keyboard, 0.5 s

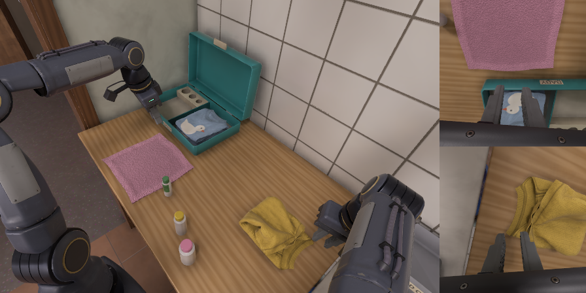R 263 567 263, -14 98 14, -87 -20 46, 20. L -185 500 625, 17 98 11, -56 0 83, 23. Base. Camera 670, 2 71 71, 100 -3 0

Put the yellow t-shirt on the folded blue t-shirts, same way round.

R> a5 r9 w19 q20 l3 z20 L> d24 f4 s26 i1 l1 z17
